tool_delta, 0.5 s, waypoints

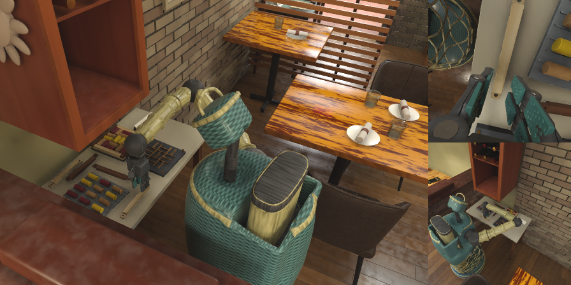R -268 1129 1050, 0 100 1, -88 0 48, 32. Base. Camera 1202, 3 64 77, 100 -5 0

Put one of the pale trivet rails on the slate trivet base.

R519498500500501492500 B501500500
